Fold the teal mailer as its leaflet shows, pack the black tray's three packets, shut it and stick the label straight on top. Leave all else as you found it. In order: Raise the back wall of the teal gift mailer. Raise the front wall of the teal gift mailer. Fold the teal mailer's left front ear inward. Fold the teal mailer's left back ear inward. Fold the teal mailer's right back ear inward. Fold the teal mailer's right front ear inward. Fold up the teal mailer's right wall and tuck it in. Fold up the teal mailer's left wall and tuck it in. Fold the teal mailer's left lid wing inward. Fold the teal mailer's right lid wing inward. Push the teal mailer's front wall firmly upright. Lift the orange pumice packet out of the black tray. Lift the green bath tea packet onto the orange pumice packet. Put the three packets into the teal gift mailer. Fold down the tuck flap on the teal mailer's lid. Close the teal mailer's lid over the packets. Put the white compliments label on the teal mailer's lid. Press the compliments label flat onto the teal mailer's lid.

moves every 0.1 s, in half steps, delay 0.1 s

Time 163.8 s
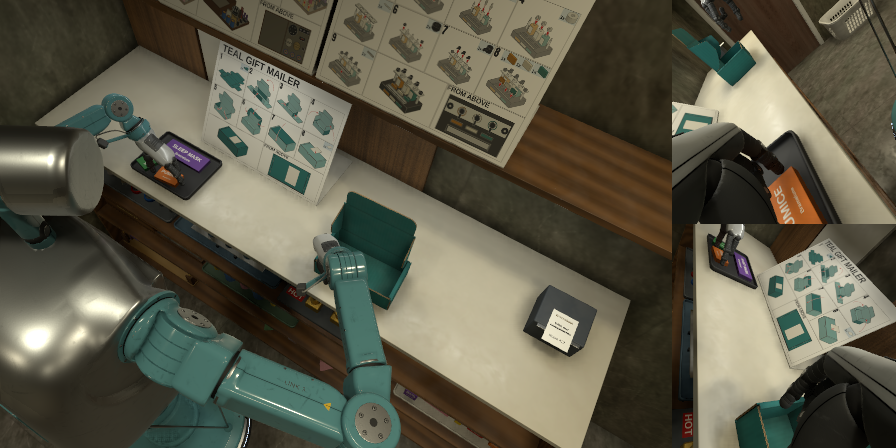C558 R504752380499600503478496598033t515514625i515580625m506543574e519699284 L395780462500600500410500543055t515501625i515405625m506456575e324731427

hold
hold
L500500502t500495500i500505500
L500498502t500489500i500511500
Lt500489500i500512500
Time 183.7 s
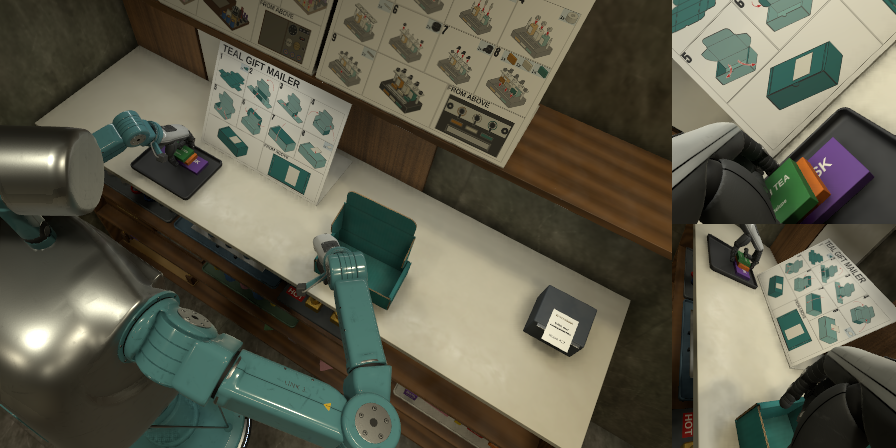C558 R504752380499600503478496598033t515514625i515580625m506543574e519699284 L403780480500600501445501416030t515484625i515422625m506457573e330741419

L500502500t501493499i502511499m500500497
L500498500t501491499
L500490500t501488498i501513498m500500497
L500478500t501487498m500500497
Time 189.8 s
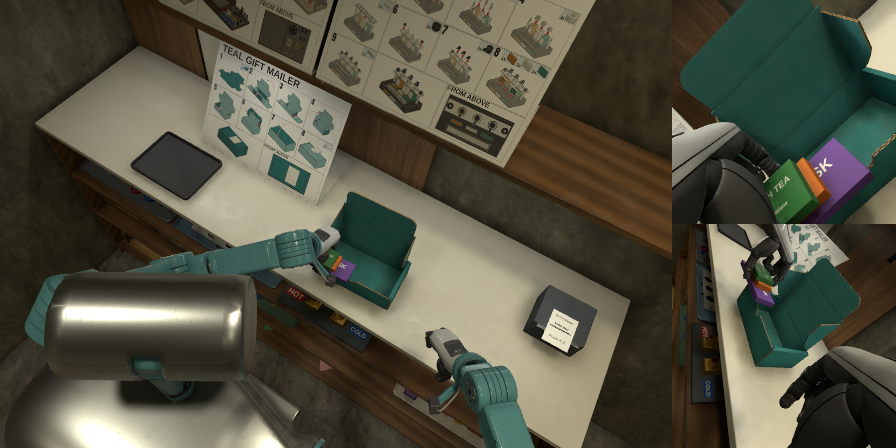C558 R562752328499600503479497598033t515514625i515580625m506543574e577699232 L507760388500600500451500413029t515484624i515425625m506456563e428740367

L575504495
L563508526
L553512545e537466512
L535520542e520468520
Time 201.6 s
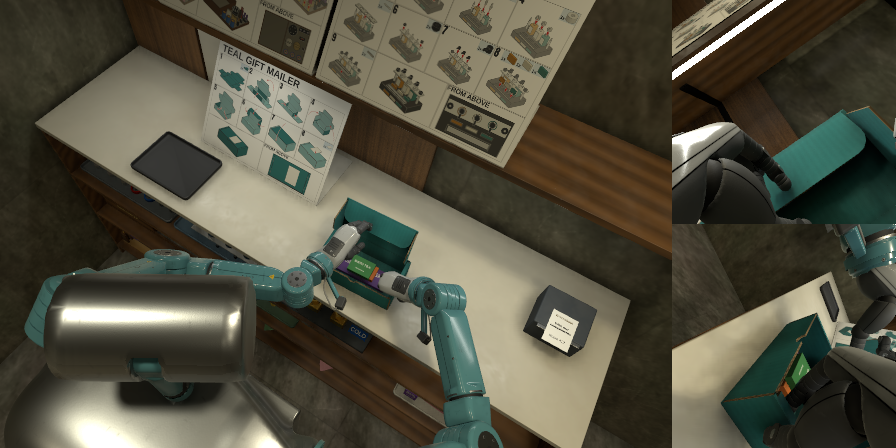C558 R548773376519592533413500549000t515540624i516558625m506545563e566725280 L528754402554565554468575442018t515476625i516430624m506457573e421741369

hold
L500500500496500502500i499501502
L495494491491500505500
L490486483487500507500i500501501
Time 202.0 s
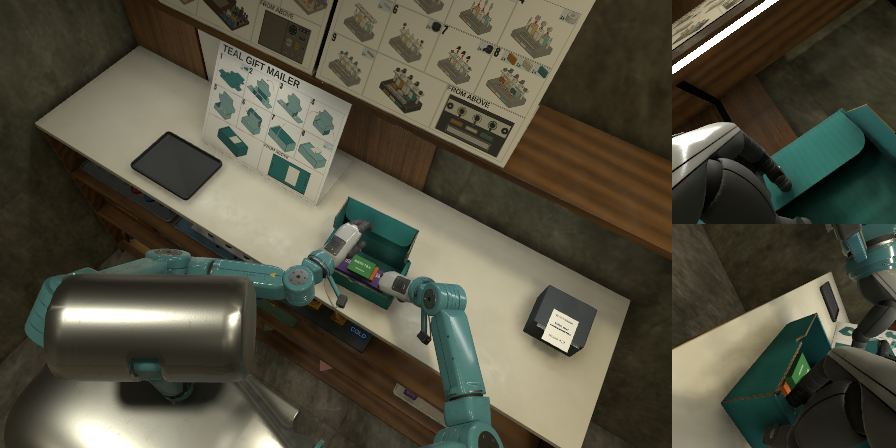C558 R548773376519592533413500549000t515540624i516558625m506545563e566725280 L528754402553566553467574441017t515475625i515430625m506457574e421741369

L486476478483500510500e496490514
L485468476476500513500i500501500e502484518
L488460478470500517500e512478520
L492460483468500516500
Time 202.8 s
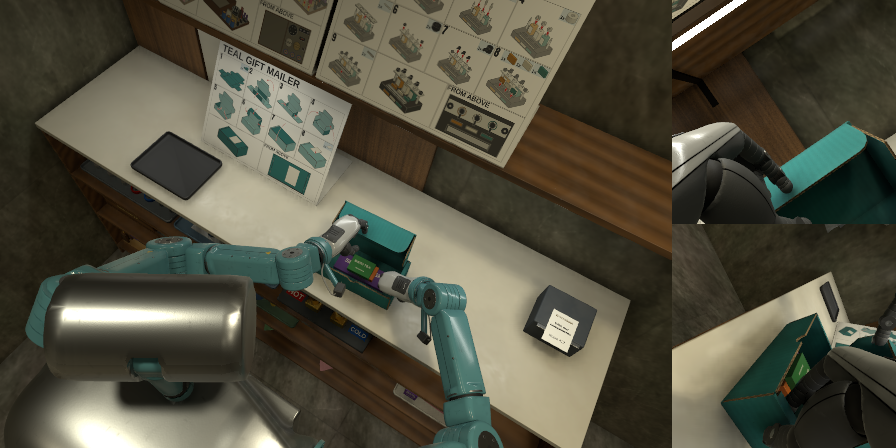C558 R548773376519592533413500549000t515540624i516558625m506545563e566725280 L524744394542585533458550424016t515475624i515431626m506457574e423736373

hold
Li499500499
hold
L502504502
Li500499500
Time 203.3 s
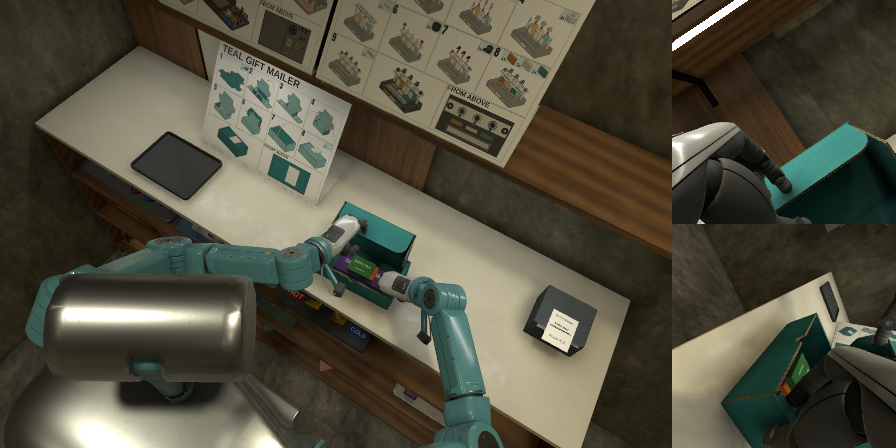C558 R548773376519592533413500549000t515540624i516558625m506545563e566725280 L524744394542585533458550424016t515475624i515432625m506457574e423736373

hold
hold
R500504500t503511496i501490496 L502492504493502505500i500498501
R500496500t500501500i500499500 L504482504485502508500
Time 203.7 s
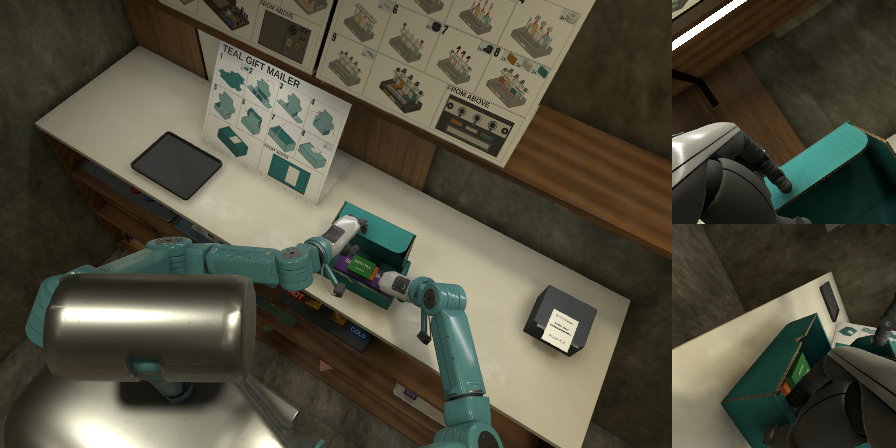C558 R548773376519592533413500549000t515540624i516558625m506545563e566725280 L524744394542585532458550424016t515475624i515431625m506457574e423736373

R500494500t500499500i500501500 L504476504483500510500
R500492502t500498500i500501500 L502476502483500510500
Rt500498500i500502500 L502476504483500510500i500501500
Rt500498500i500502500 L502474504483500510500
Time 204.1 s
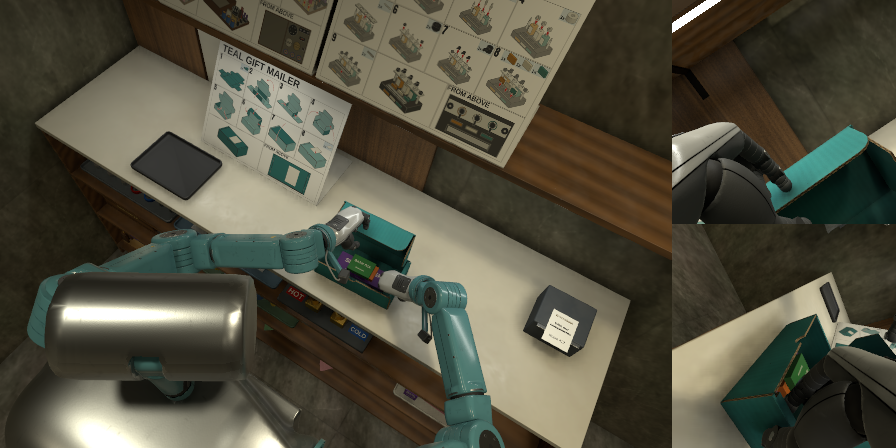C558 R548772376518593533413500549000t515537624i516561625m506545563e566725281 L524740395536591521454537419017t515475624i515430626m506457574e427732375

R500498498t500488500i500509500m500500502 L504476504483500510500
R498494498t500483500i499514500m500499507 L505478507483500510500
R498490496m500500506 L507480511485500510500
R497484494i499506500m500500506 L507482513484500512500
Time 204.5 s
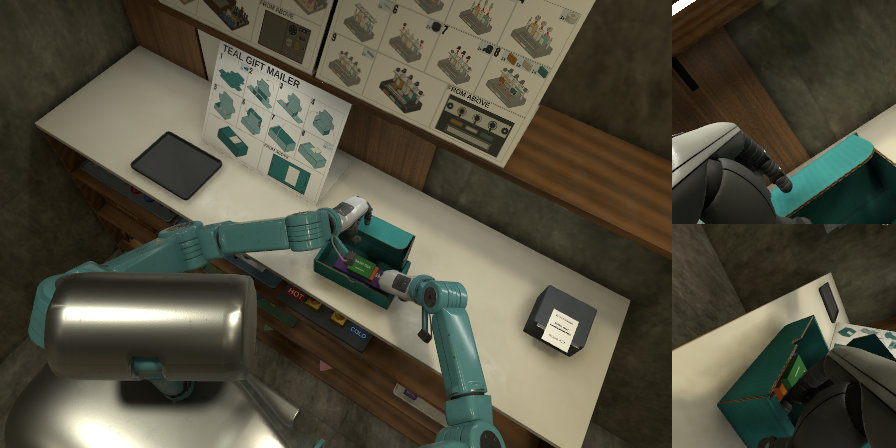C558 R548771376518593533413500549017t515525625i515571625m506544567e566725280 L525735395529595510452523415017t515475624i515430626m506457574e432728377

R493472487i500501500m500500505 L508484515484498512500
R492464483m500499505 L510484515484498512500
R496466481 L510488519484500512500
R503472478 L510490521486500512500
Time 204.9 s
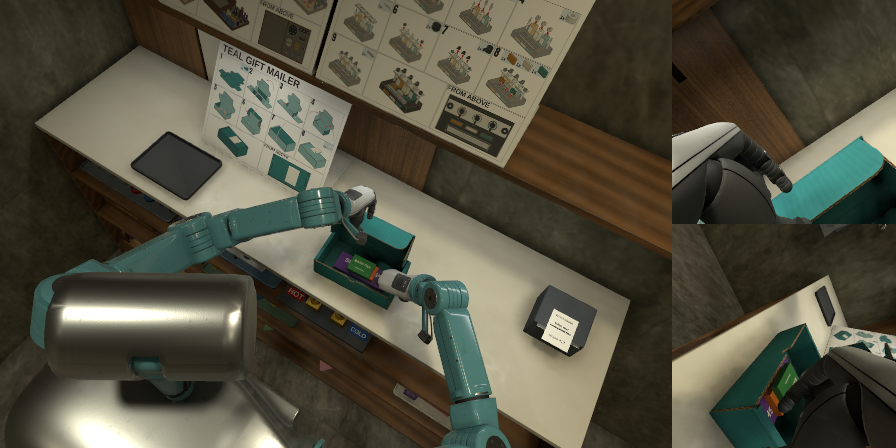C558 R547765373519593533413500549024t515520624i515574625m506543573e568723278 L526732398520598499451509413017t515475624i515430626m506457574e439722379

R520480470 L511492525487500511500
R535482460 L515494530487500511500
R551480446 L518498536486500512500
R558480438 L518500538488500513500
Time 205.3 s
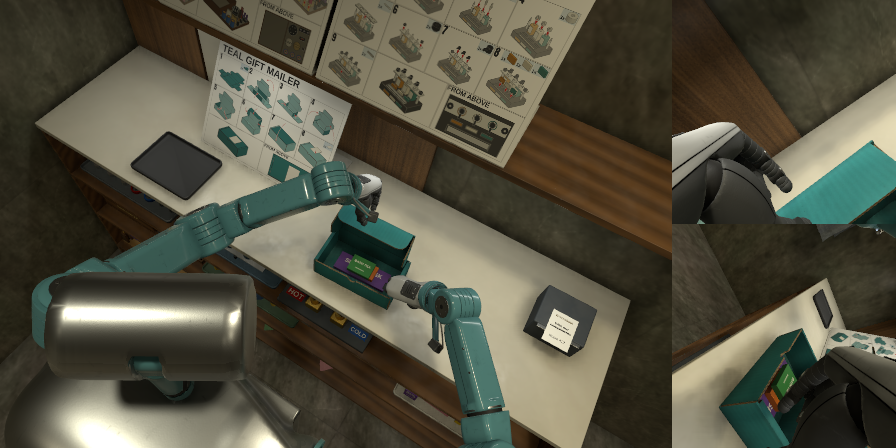C558 R551760366519593533413500549024t515519624i515574625m506543574e571720272 L529730403511599488451496413017t515475624i515430626m506457574e444715379

R541486457 L511500525493500507500
hold
hold
R500500502
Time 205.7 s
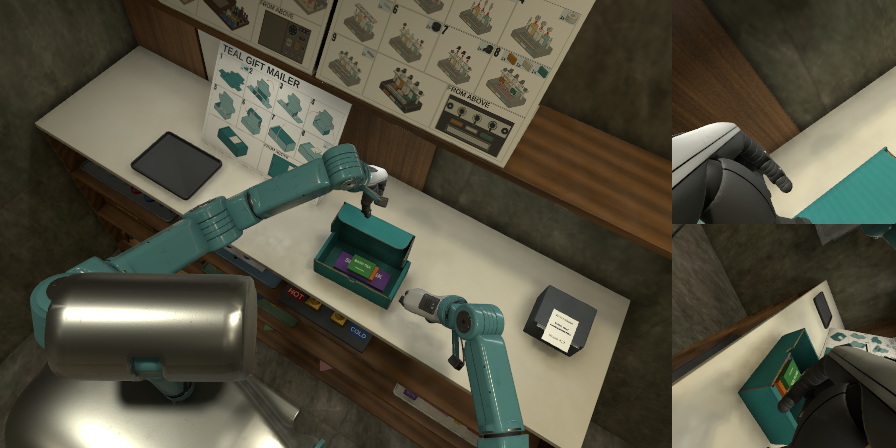C558 R558758359518593533413500549024t515519624i515574625m506543574e575717263 L530730407507598484451489413017t515475624i515430626m506457574e449709379

hold
hold
hold
L498500498
hold
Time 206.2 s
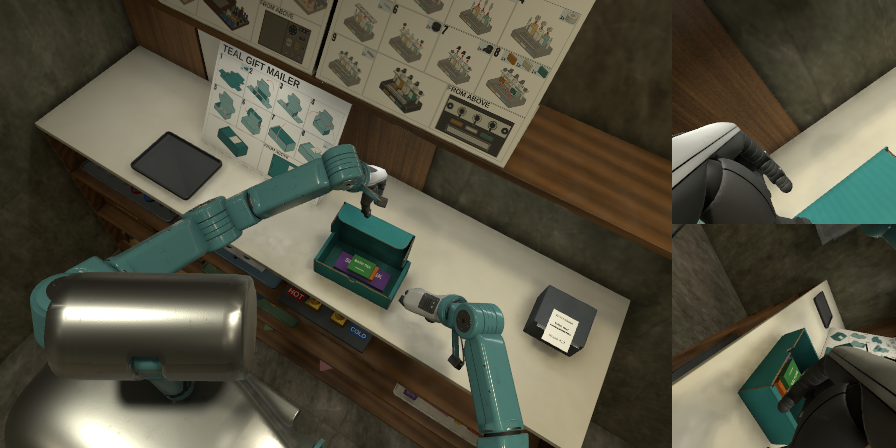C558 R558758359518593533413500549024t515519624i515574625m506543574e575717263 L530730408507598484451490413017t515475624i515430626m506457574e449709379

hold
hold
L496522496498500502500t500502500i500499500
L493542493e488520501
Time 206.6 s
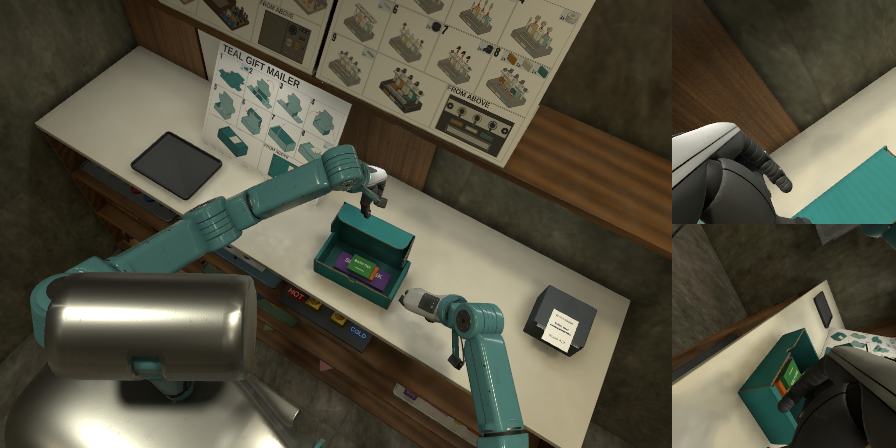C558 R558758359518593533413500549024t515519624i515574625m506543574e575717263 L530730407507598484451490413017t515475624i515430626m506457574e449709379

L495550495496498502500
L498544498
L498536498498500502500
L496528496
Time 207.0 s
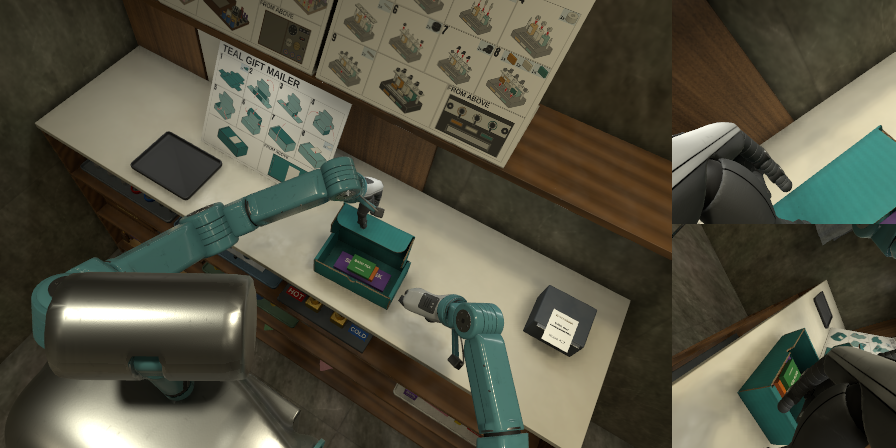C558 R558758359518593533413500549024t515519624i515574625m506543574e575717263 L529740406506598482452487413020t515478625i515430626m506457574e447713379

L493520489
L490516481502500498500
L485518472506500497500
L480524465511500493500
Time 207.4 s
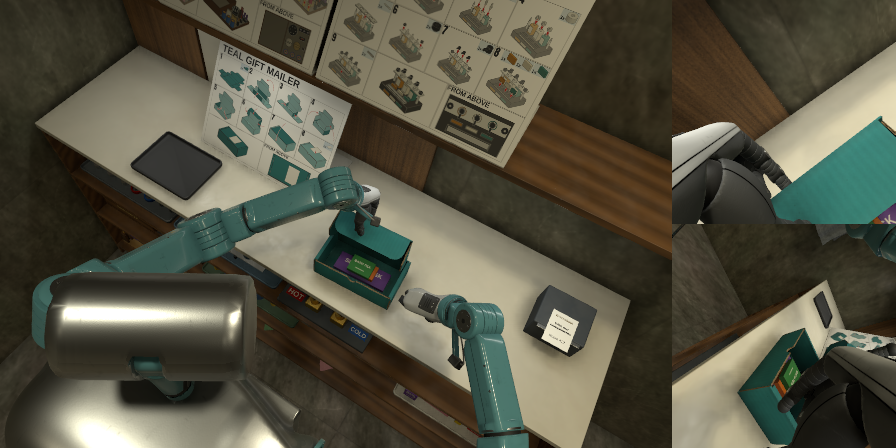C558 R558758359518593533413500549024t515519624i515574625m506543574e575717263 L527744403506598483452488413019t515477624i515430626m506457574e445717378

L480528463517500490500
L480530465524500487500
L482532468528500485500
L484534468530500483500i500501499
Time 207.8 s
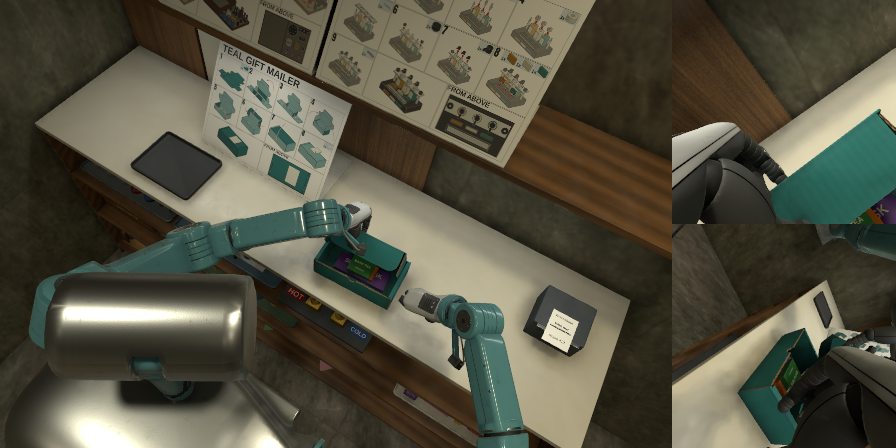C558 R558758359518593533413500549024t515519624i515574625m506543574e575717263 L524749397514599497451504413020t516477624i515428626m506457574e437726376

L485536470532500484500t499500500
L487536474528500485500e457534485
L492526485517500490500
Lm500499502
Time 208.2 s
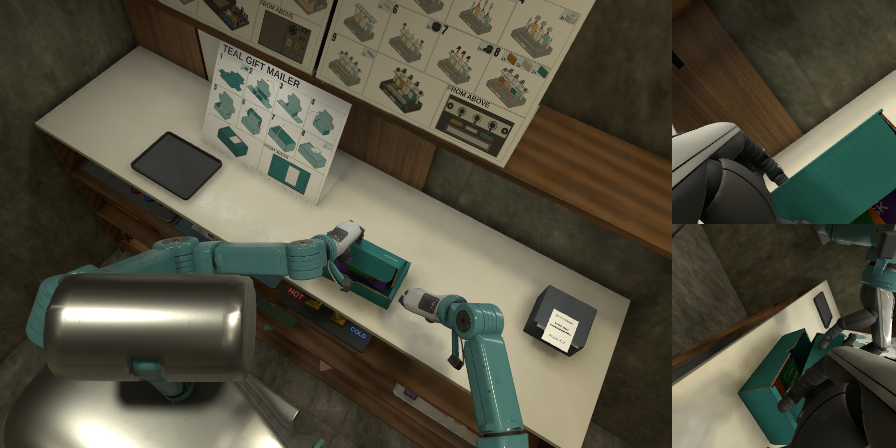C558 R558757359518593533413500549024t515519624i515574625m506543574e575717263 L521754392526595517453528416021t515478625i515428625m506457573e428735373

Lt500496499i500502500m500500501
Lt501492498i501505499m500500499
Lt501492499m500500497
R511500493502508502500t500505500i500496500 L498516498506500497500
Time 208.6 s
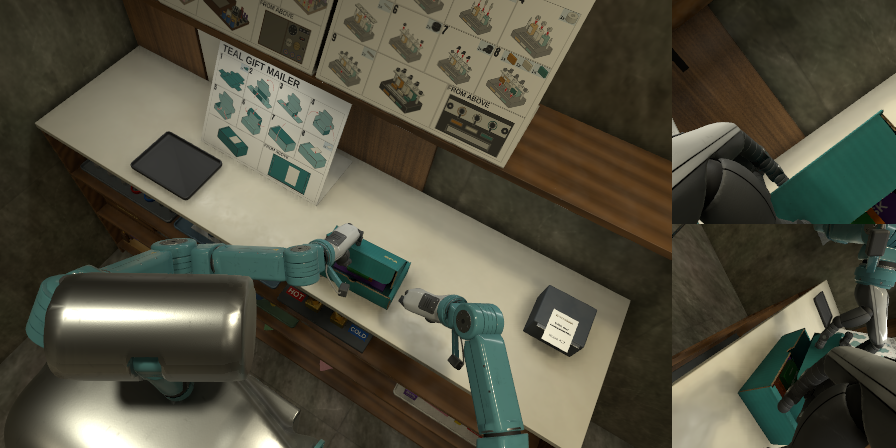C558 R558758359518593533413500549024t515519624i515574625m506543574e575717263 L521755392527595519454530416019t515476624i515429625m506457572e426736372

R529498479507522507500 L493530489519500490500m500500497
R544496467511532511500t500505500i500496500e510484435 L492536483519500490500i500504500
R549496463511534513500t500504500i500496500 L494534485504500498500m500499498
R548496465511534513500t500503500i500496500 L497524494487500507500t500496499
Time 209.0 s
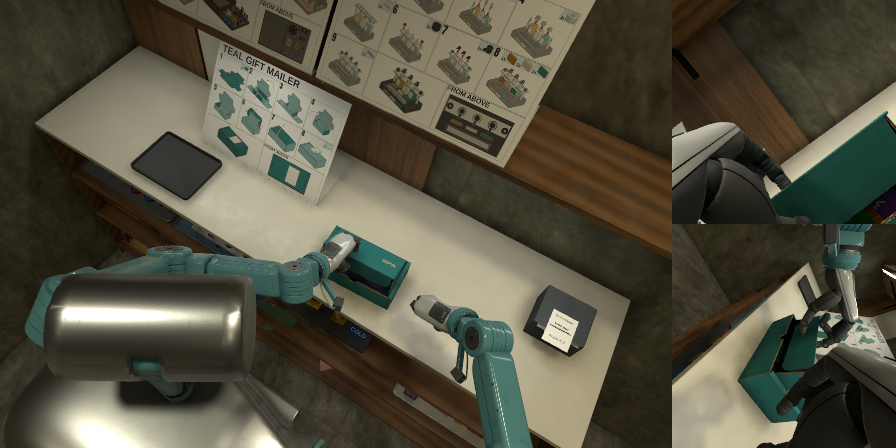C558 R564757354519592534422493562017t515524624i515570625m506543574e576716256 L520759389531591528456540420016t516474624i516430624m506457569e423739370

R548498467511534513500i500498500 L500514498476500513500m500499498
R546496465511534513500t501510498i501491498m500500498 L500508502470500519500t500497499i500501500m500500498
R548498465511534513500t500502500i500498500m500501500 L502508502465500520500t500499499i500499500m500500499
R548496465511534511500t501508498i501492498m500500498 L502512502466500518500t500499500m500500501e525478511
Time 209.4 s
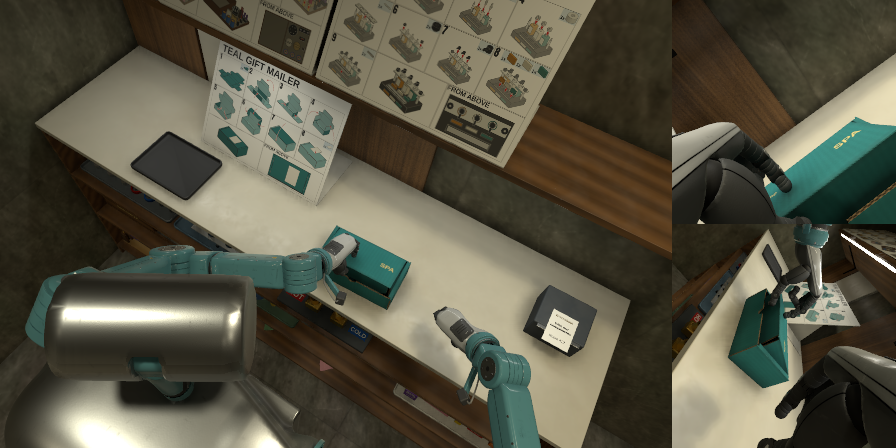C558 R574756347519591537441481578009t515530624i516564624m506543573e576711242 L519761388523597513453522415017t515475624i515431625m506456567e425739370

R546498465511534511500t499496501i499503501m500500501 L500516502468500516500t500499500i500499501m500500502
R546498465511534513500 L500518500476500513500t500497500i500500501m500500502
R548498465511534513500t499495501 L500520500t500495499i500502500
R548496465511534511500 L500518500496500504500t500497499i500503499
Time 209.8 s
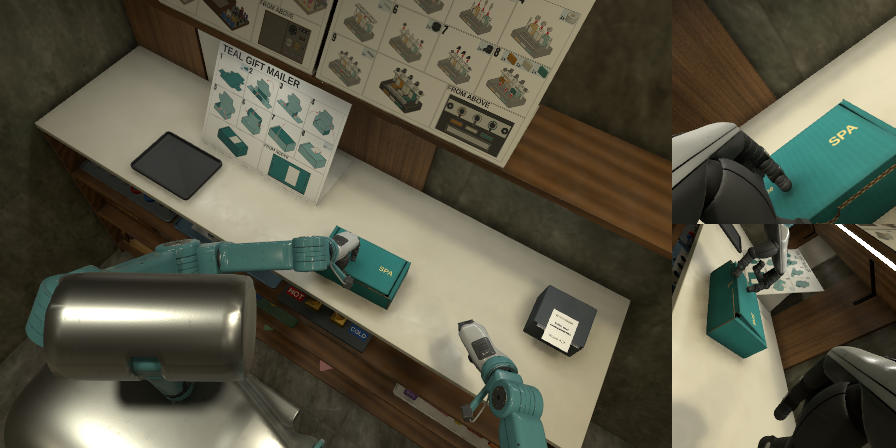C558 R584755339520590539464470588010t515529624i515565625m507543574e575705232 L519764387513599495451502413018t515475624i515430625m506456568e429735372

R546496465511534511500t500499500 Lt500503500i500499500m500500503
R546496467509534511500
R531498479505522509500 Li500498501
Lm500500502
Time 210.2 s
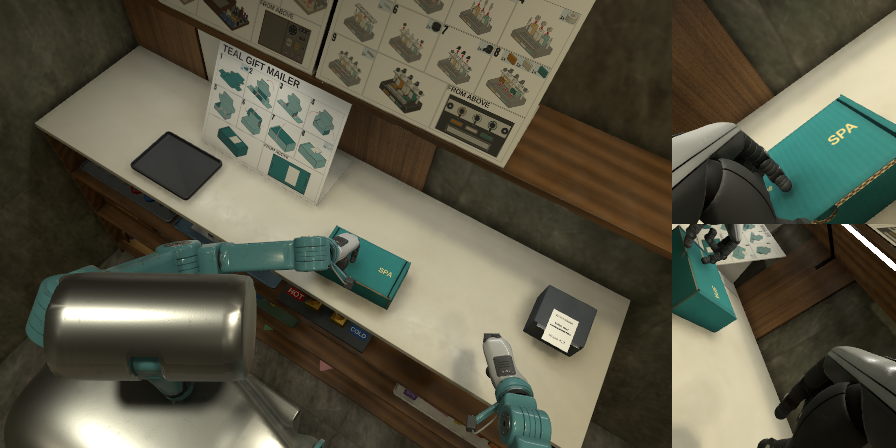C558 R594754332522589540489461592012t515528624i515566625m507543574e575697226 L519765387512599494451501413018t515476624i515430625m506456571e429735371

L500506500m500500502
Lm500500502
R500500500 L500500500500500500500m500500502
hold
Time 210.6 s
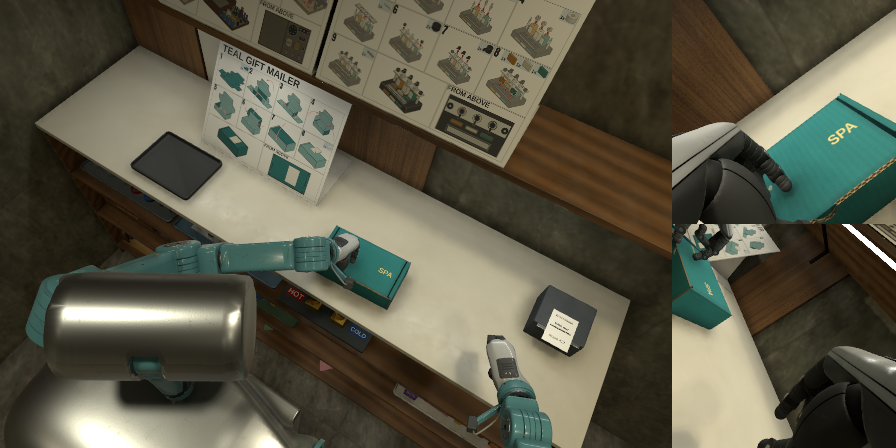C558 R594754332522589540490461592012t515528624i515566625m507543574e575696225 L519766387512599494451501413019t515477624i515429625m506456573e429736371

hold
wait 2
R513500489504510504500
R527500479507520509500 L502502500498500500500i500501500
R535500474509526511500
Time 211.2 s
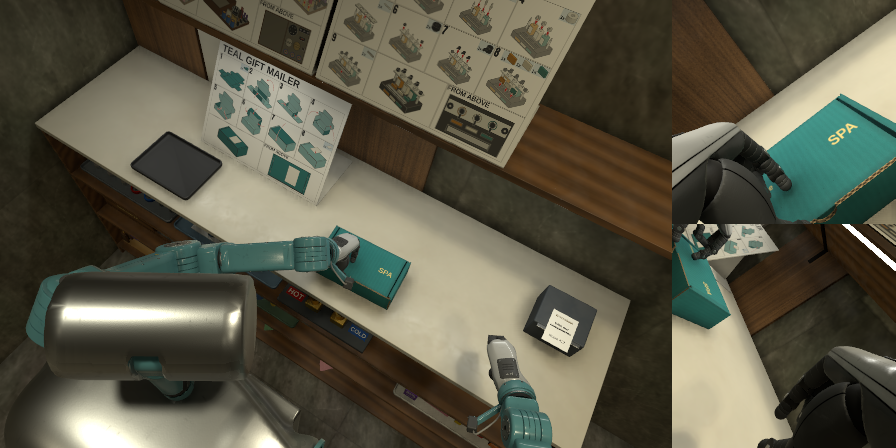C558 R595754331522589540493460591012t515528624i515566625m507543574e574695224 L519766387512599494451501413020t515477624i515428626m506456574e429736371

R538498472509528511500 L500502498
R544498469509532511500e474536469
R546496465511534511500
R548496465511536511500 L500504500
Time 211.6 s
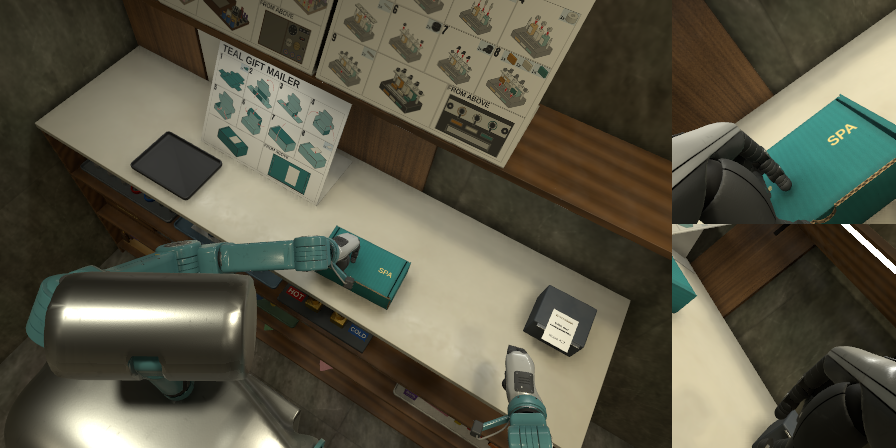C558 R603754326523588542514455588012t515528624i515566625m507543574e571699219 L519766387512599493451500413020t515477624i515428626m506456574e429736371

R550496466511534511500
R553500480513532508500 Li500501499
R557504499518528504500
R553510526520520498500 L500506498
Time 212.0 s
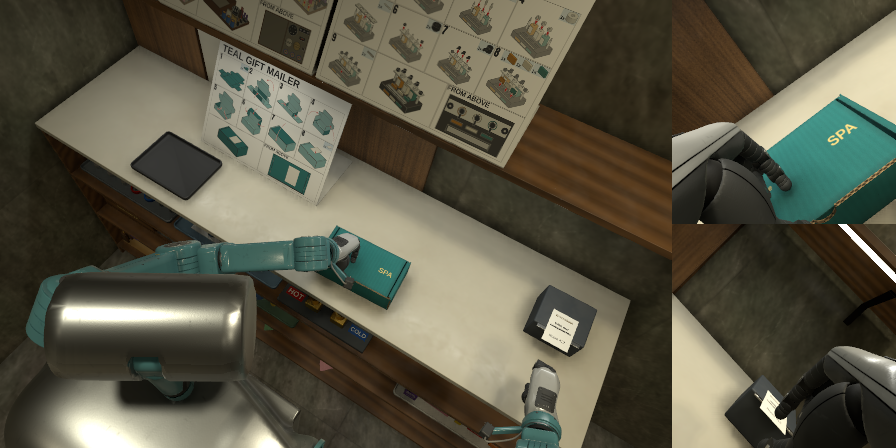C558 R614753319526586543538450577012t515528624i515566625m507543574e563710215 L519766387513599493451500413020t515477624i515429626m506456574e429736371

R547516548519508492500
R529512544513502491500
R512504522 L498504500
hold
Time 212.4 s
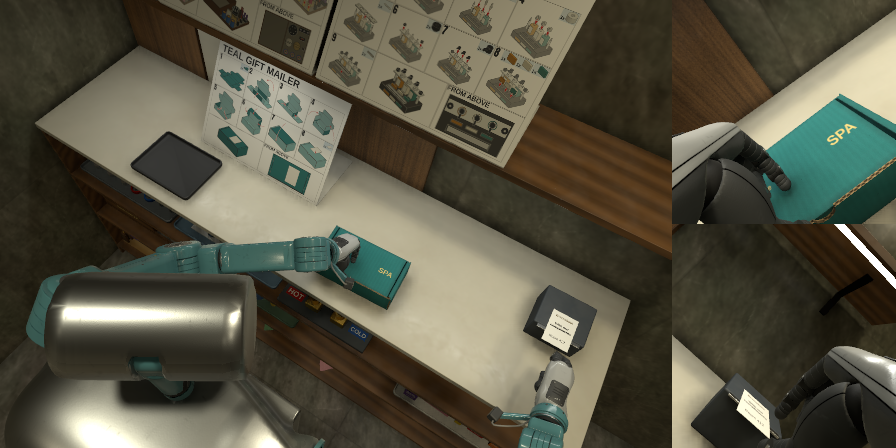C558 R623755327533580551543439567012t515528624i515566625m507543574e562723224 L519766387513599493451500413020t515477624i515429625m506456574e429736371

R500500500 Li500501501
hold
R504504502504500498500i500499500 L500496500
R509516509517500490500t500501500 L500476502500502502500
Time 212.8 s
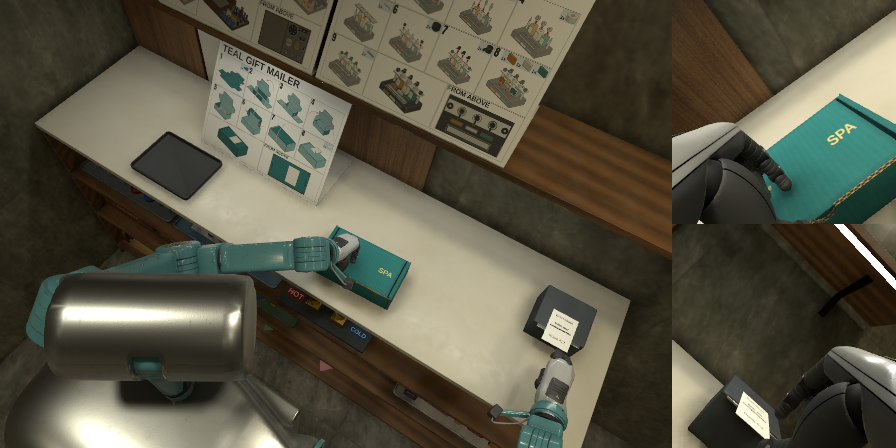C558 R623755327533579551543439567012t515528624i515566625m507543574e562724225 L519766387513599493451500413020t515477624i515429625m506456574e429736371

R514530518528500483500 L499458506500506500500
R516538522533500480500 L499460512502516502500
R515536524531500479500 L494476515502528504500i500499500
R517532526524500485500 L492488517502534504500
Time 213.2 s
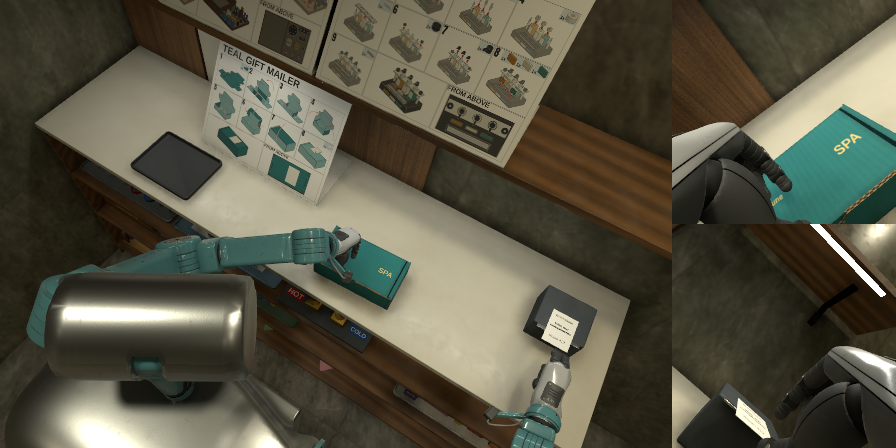C558 R626760331540566564536425555011t515528624i515565625m507543574e558732230 L519760388511599493447500415020t515477624i515430626m506456574e429733373

R519524530517500490500 L492494519504536504500
R520516533509500493500 L491496521504538504500
R520510533 L493498521502538504500
R519506528 L493498521502538504500
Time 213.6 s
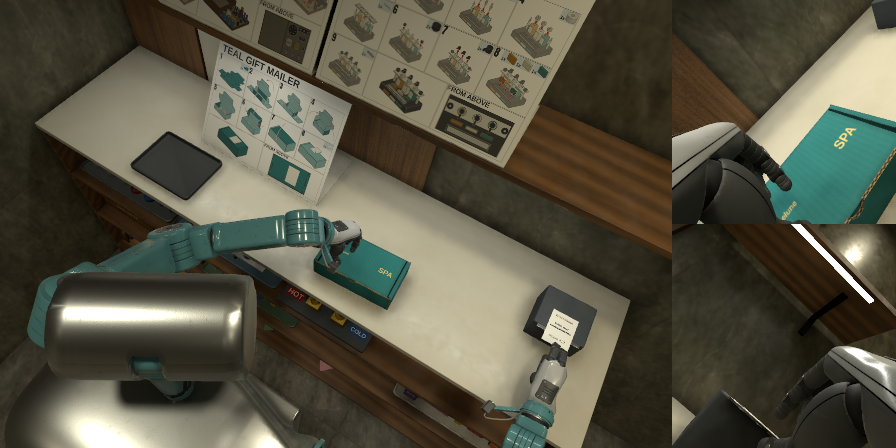C558 R630765337545553572529415544011t515528624i515565625m507543574e558737242 L517758392506600493427500432020t515477624i515429626m506456574e425730378

R516504522 L493498521502538504500
R509502513 L493496521504538504500
L493496521504538504500e489474521
L493496521504538504500e494472519
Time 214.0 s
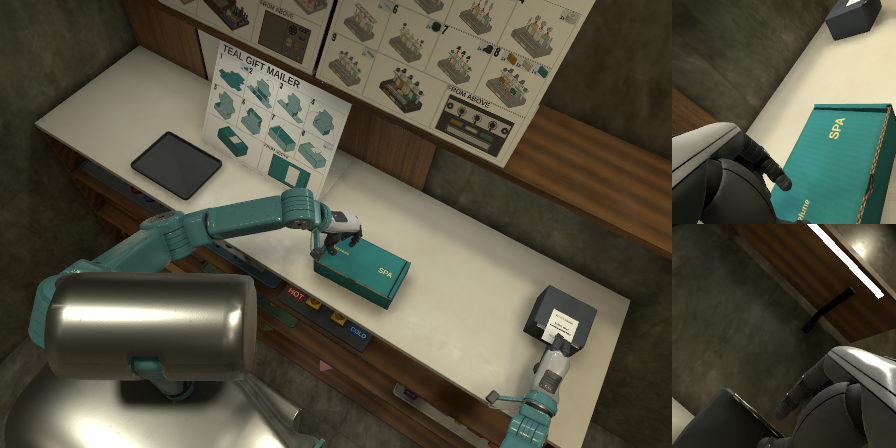C558 R633766342545553572528415544011t515528624i515565625m507543574e560736249 L515757397501600494411498455020t515477624i515429626m506456574e423726382

R502500500 L493496521502536504500
R502500502 L495496522502538504500
L495496522504538504500
L495496522504538504500
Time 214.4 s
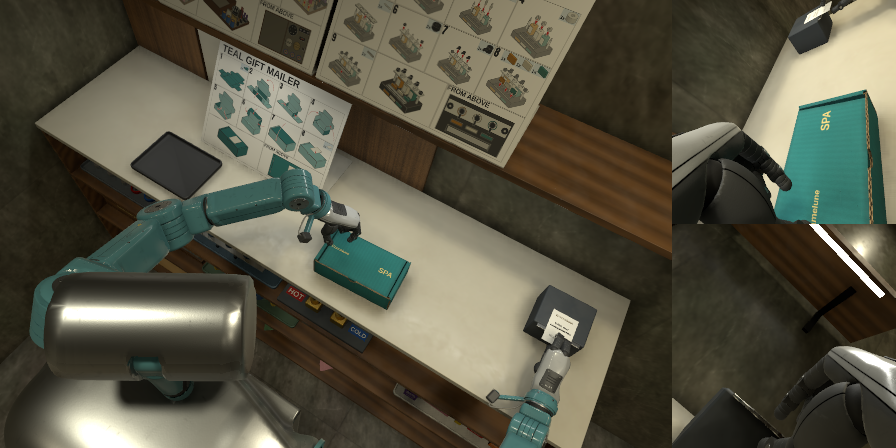C558 R634766342546553572529415544011t515528624i515565625m507543574e560736249 L514757401496600496402495480020t515477624i515429626m506456574e422720386

R500500500 L495496522504538504500
R502500502 L497496522504538504500
L498498518502532504500
L499498510502520502500
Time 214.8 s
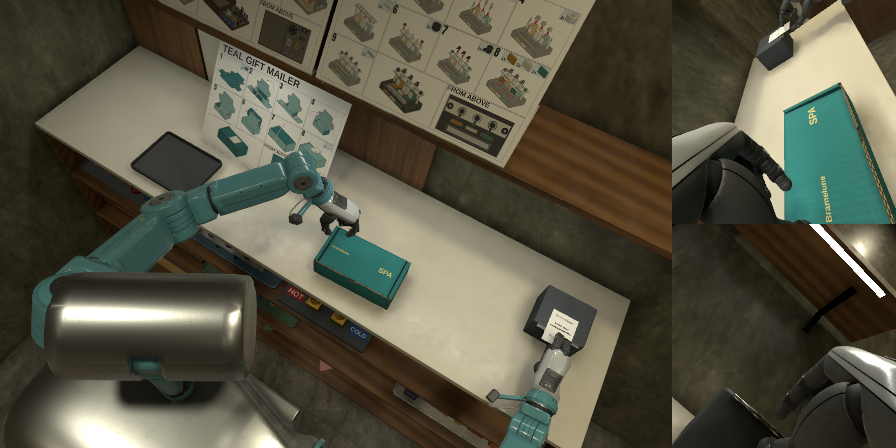C558 R634766342546553572529415545011t515528624i515565625m507543574e560736249 L513756406492600500401492508020t515477624i515429626m506456574e426716387

hold
hold
hold
Rt500504500i500497500
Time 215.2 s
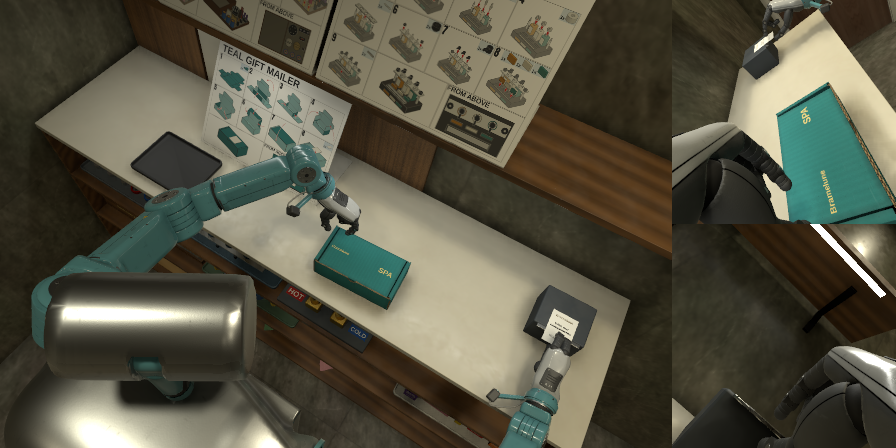C558 R634766343546553572529415545011t515528624i515565625m507543574e560736249 L513755407492600501402491516020t515477624i515429626m506456574e428714388

Rt500505500i500495500
hold
Rt500504500i500495500
Rt500504500i501495500
Rt500504500i501495500
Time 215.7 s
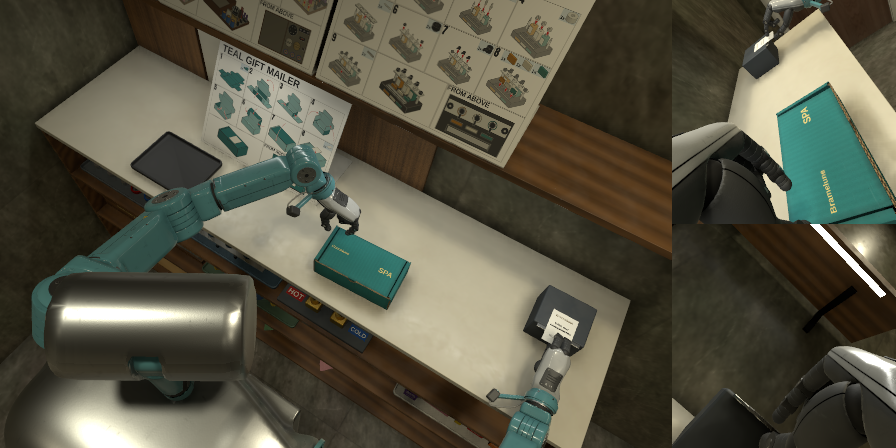C558 R634766343546553572529415545004t515533624i515561625m507543574e560736249 L513756407492600501402491516020t515477624i515429626m506456574e428714388

Rt500504500i501495500
Rt500504500i500495500
Rt500504500i500495500
Rt500505500i500500499
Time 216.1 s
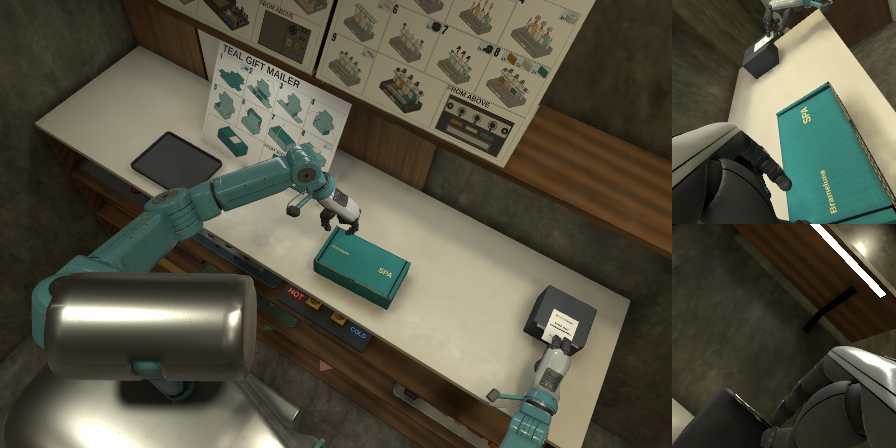C558 R634766343546553572529415544000t515537625i516556626m507543574e560736249 L513756407492600501402491516020t515477624i515429626m506456574e428714388

Rt500503499i500497499
Rt500506498i501493498m500500499
Rt501508497i502488497m500500497
Rt501510496i502486495
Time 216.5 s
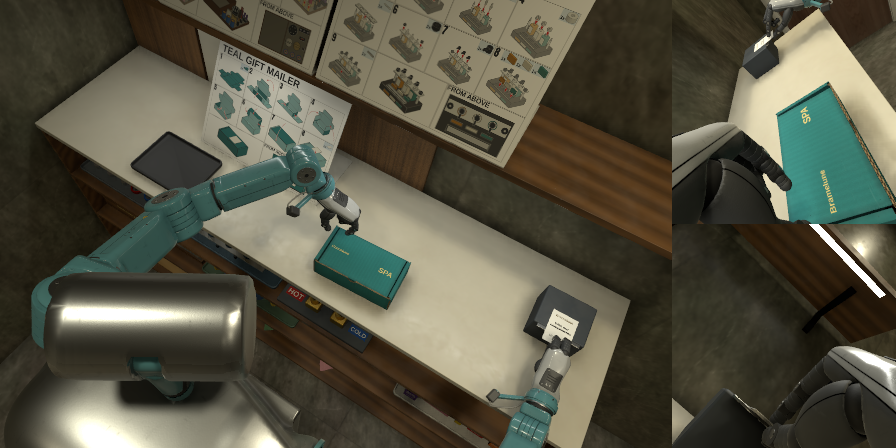C558 R634765342546553572528415544000t515539625i516555626m507543574e560736249 L512756407492600501402491516020t515477624i515429626m506456574e428714388

Rm500500497
R500506500m500500497
Rm500500497
Rm500500497
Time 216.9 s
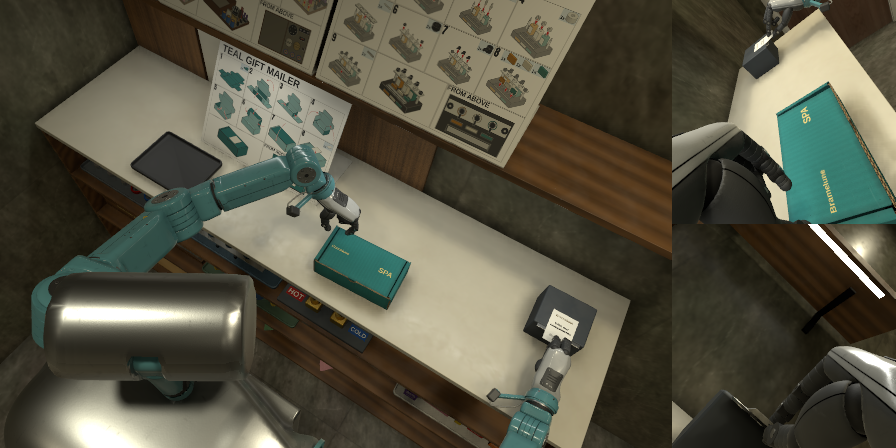C558 R634765343546552572528415544000t515541624i516553626m507543570e560736249 L512756407492600501402491516020t515477624i515429626m506456574e428714388

Ri502488496m500500497
Rm500500497
R500504500
R500500500m500500497
